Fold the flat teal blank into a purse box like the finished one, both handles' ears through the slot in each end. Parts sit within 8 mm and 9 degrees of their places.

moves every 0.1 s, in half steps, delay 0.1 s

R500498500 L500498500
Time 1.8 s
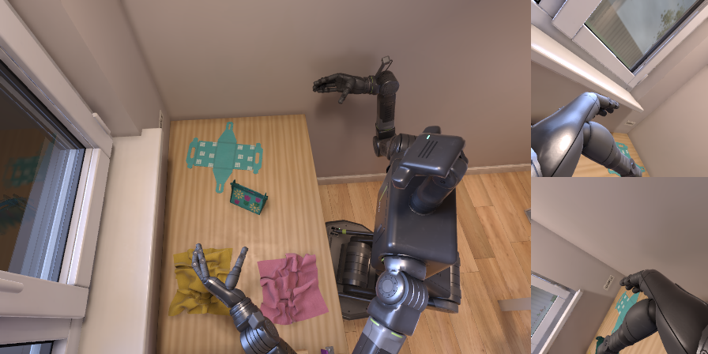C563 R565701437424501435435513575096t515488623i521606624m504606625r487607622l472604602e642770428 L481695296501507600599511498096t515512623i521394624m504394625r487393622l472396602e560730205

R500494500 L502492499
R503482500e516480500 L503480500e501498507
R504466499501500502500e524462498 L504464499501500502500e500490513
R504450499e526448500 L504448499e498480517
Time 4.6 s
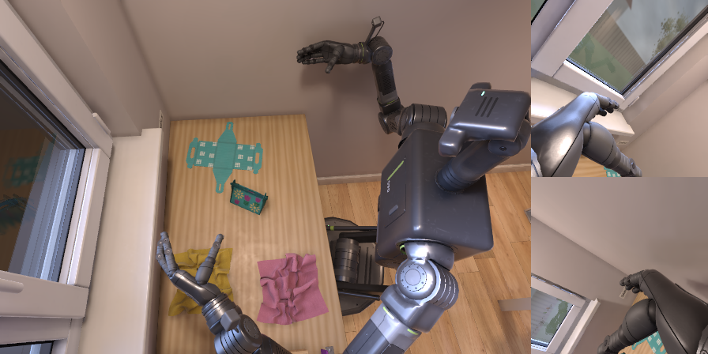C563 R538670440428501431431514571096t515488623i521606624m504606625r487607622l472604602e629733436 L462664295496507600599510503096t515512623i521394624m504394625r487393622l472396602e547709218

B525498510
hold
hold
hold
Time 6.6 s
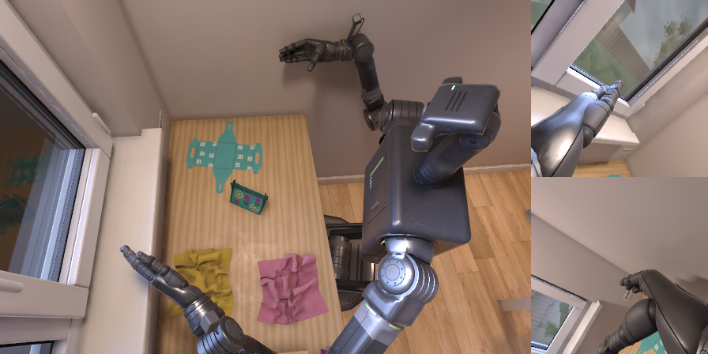C563 R532669440429501429430513570096t515488623i521606624m504606625r487607622l472604602e621734437 L459663294494507600599511505028t561400577i527361602m504353608r483360603l461379588e543708218

Lt484515516i503521516m501604487r505588505l509558514
Lt478517513i502518512m501586449r507596461l516581484
Lt480514507m501542441r505562441l514562455
Lt489509504i500510505r502518455l510526456
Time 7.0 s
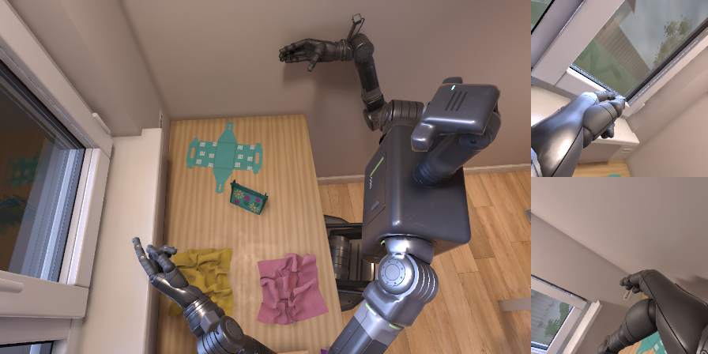C563 R532669440429501429430513570096t515488623i521606624m504606625r487607622l472604602e621734437 L459663294494507600599511505000t537417594i529382618m505460576r490463578l475461579e543708218

Lt495503500i500508503l504503479
Lt499502501m500500496r500499494l501500494
R497508495504500499500t500504501i500496501m500496500r500496500l500497502 L500510510498504504500r500499495l500499496
R490526485518496497500t500510501i500490501m500490500r500490500l500493504 L500536532490510514500t500502500r500500498l500500498
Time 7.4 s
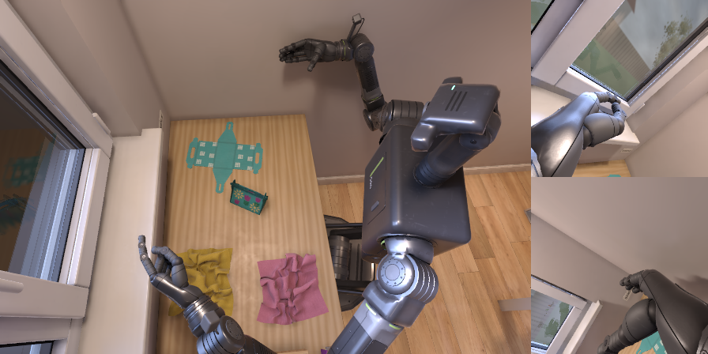C563 R532670439429501429430512570096t515489623i521605625m504606625r487606622l472604603e621734437 L459663294495508600599512504000t533421595i529390621m505460564r490463560l478463557e543709219

R483546476529494496500t500511501i500488501m500488500r500488500l500491504 L501560553483518522500r500499498l500500498
R479552473534494496500t500513500i500488500m500488500r500488500l501491504 L501570563479520525500l500499499
R479554471535494495500t500512500i500489500m500488500r500488500l501492503 L500570566480520527500l500499499
R479554471537494496500t500512500i500489500m500488500r500488500l500491502 L502570565480520527500
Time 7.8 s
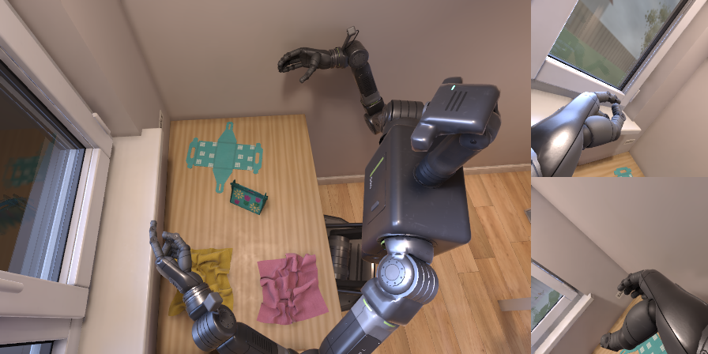C563 R529680434432519429427499569070t515504624i521589626m504590625r488590622l473593608e623735434 L460677306505521598596527489000t533422594i529390621m505460564r490462558l478462555e540717227

R481554469537494496500t500513500i500489500m500488500r500488500l500488501 L503570564480520527500
R481554469535494495500t500512500i500489500m500488500r500488500l500486501 L503570564478520528500
R481552469535494495500t500510500i500488500m500488500r500488500l500487500 L503570564480520527500
R481552469535494495500t500509500i500495500m500493500r500495500l500495500 L503570564480522527500
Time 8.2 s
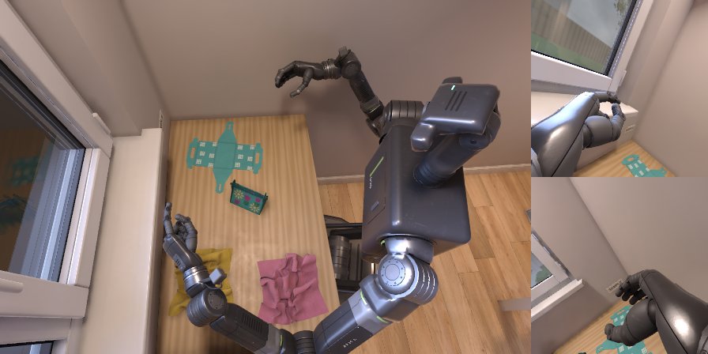C563 R525692428436539433424484563041t515518624i521575626m504575625r488575622l473576609e626737432 L461692319514536592586541471000t533422594i529390621m505460564r490462558l478462555e536722237

R481554469537494496500t500502500i500494500m500495500r500495500l500496500 L503570564480522527500
R481554469537494496500t500503500m500497500r500497500l500497500 L503568564478520528500
R481554469534496496500t500501500i500498500m500499500 L503570564478520528500
R481552467534496496500t500509498i500495499m500497499 L505570565480520527500
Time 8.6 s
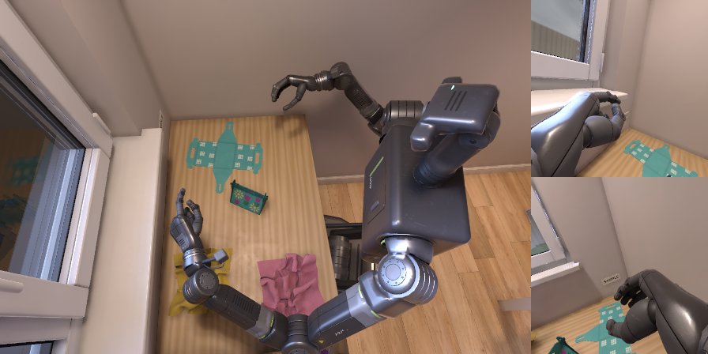C563 R521704423440556443421472555032t515523624i521569626m504570625r488570622l472572609e628737430 L462707332519552583572551452000t533422594i529390621m505460564r490462558l478462555e532725247

R481554467535494495500t500502500i500499500m500499500 L505570565480520527500
R481554467537494496500t500505499i500497499m500498499 L506570564480520527500
R480554468537494496500t500497501i500502500m500500501 L506570564478520528500
R481554467535494495500 L506570564478520528500
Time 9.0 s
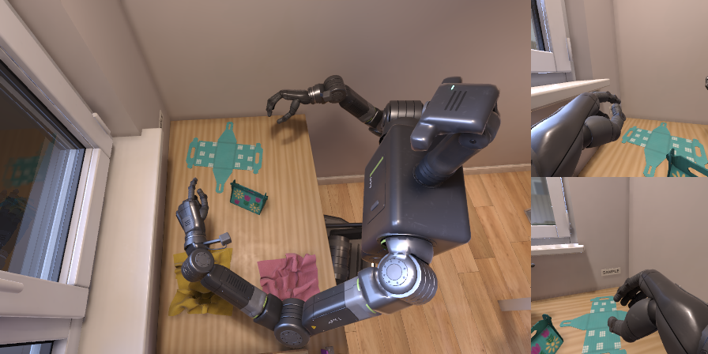C563 R517716417444571456418462543025t515527624i521567625m504568625r488570622l472571609e628738429 L463722345519567572554554435000t533422594i529390621m505460564r490462558l478462555e529726257

R481554467534494496500 L506570564480520527500
R481554467534494496500t500499500 L506568564480520527500
R481554467535494495500 L505568563480520527500
R481554467537494496500 L505568563480520527500
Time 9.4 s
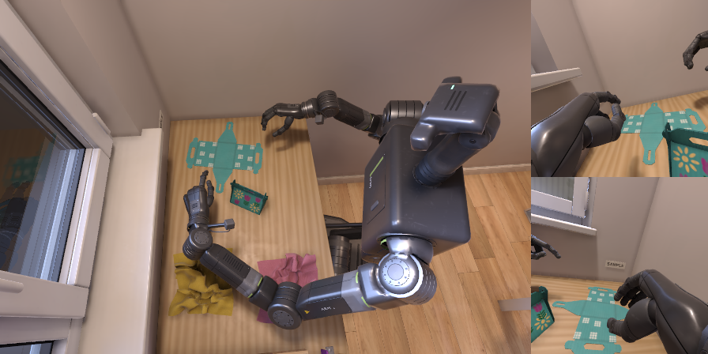C563 R514728411448581473415456529029t515525624i521569625m504569626r488570622l472571609e626740426 L464737358514580559533552421000t533422594i529390621m505460564r490462558l478462555e525725268

R480558465537494496500 L507572566480520527500
R480558465535494497500 L509570565480520527500
R483558466534494496500 L508568563480520527500
R483558466535494495500 L508568563480520527500
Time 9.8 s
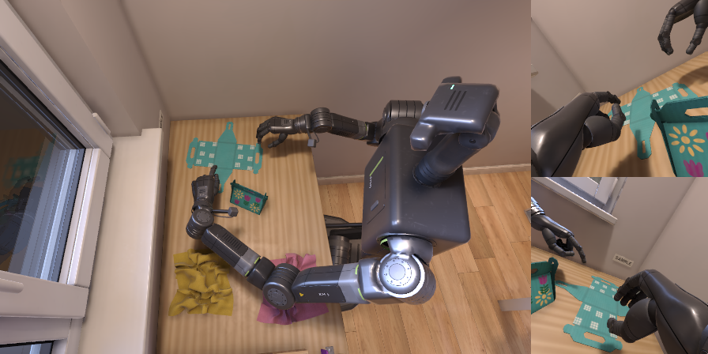C563 R510741405451587492413453514029t515525624i521569625m504569626r488570622l472571609e624744420 L465752371506589545512544411000t533422594i529390621m505460564r490462558l478462555e523723281

R485550469529496496500 L508558553485516523500
R491528480518498497500 L505532528490508514500
L500508507
hold
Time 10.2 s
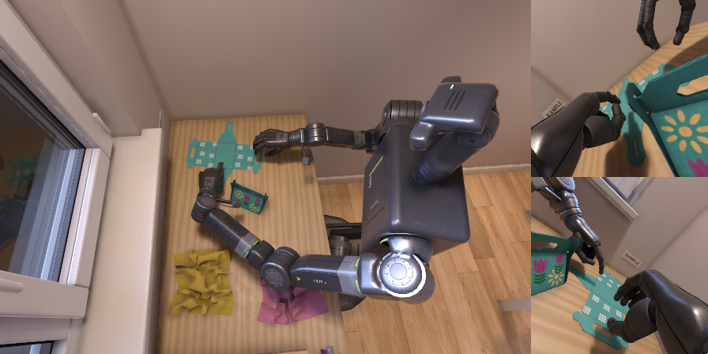C563 R508748401453588503412453506029t515525624i521569625m504569626r488570622l472571609e622746416 L465761377500593537501537407000t533422594i529390621m505460564r490462558l478462555e522721289

hold
hold
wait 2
R502496499 L502496496
hold
